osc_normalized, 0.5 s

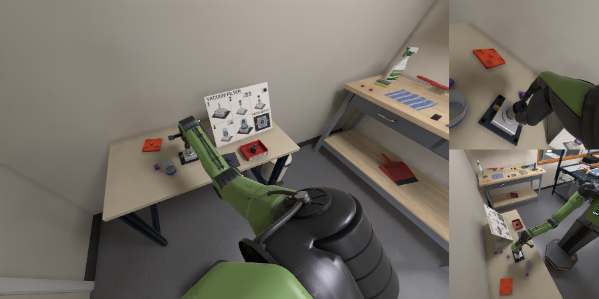R 686 -243 954, 0 0 -100, 97 -22 0, 17, tips 16 25 125, 15 69 125, 7 44 70, -10 42 62. Head -38 48. Camera 112 -49 1544, 53 -41 -74, -62 -79 0

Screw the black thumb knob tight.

[0.005, 0.003, -0.016, 0.000, 0.000, 0.000, 0.64, 0.000, 0.000, 0.000, 0.001, -0.002, 0.007, 0.000, 0.000, 0.006, 0.000, -0.006, 0.013, 0.000, 0.000]
